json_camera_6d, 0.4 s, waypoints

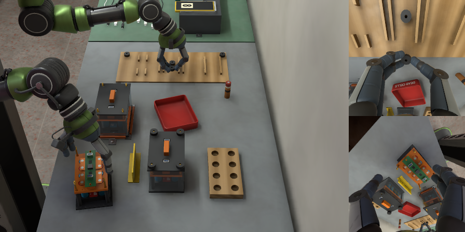R -211 104 1102, 1 73 69, -86 -35 38, 106, tips 0 -62 145, 12 61 146, -12 61 147. L -7 -171 1559, 0 73 69, 99 7 -8, 11, tips 0 15 145, 12 -13 146, -12 -12 146. Base. Camera 1004, 0 -73 -69
{"right": {"position": [-0.211, 0.104, 1.102], "rotation": [-0.512, 0.591, -0.623, -0.859, -0.348, 0.376], "gripper": 0.106, "thumb": [0.000, -0.062, 0.145], "index": [0.012, 0.061, 0.146], "middle": [-0.012, 0.061, 0.147]}, "left": {"position": [-0.007, -0.171, 1.559], "rotation": [0.106, -0.681, 0.724, 0.994, 0.071, -0.078], "gripper": 0.011, "thumb": [0.000, 0.015, 0.145], "index": [0.012, -0.013, 0.146], "middle": [-0.012, -0.012, 0.146]}, "base": [0.000, 0.000, 0.000]}

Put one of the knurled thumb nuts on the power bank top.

{"right": {"position": [-0.211, 0.104, 1.102], "rotation": [-0.512, 0.592, -0.622, -0.859, -0.348, 0.376], "gripper": 0.106, "thumb": [0.000, -0.062, 0.145], "index": [0.012, 0.060, 0.147], "middle": [-0.012, 0.061, 0.147]}, "left": {"position": [-0.047, -0.194, 1.465], "rotation": [0.331, -0.647, 0.687, 0.944, 0.231, -0.237], "gripper": 0.000, "thumb": [0.000, 0.003, 0.139], "index": [0.012, -0.004, 0.143], "middle": [-0.012, -0.001, 0.141]}, "base": [0.000, 0.000, 0.000]}
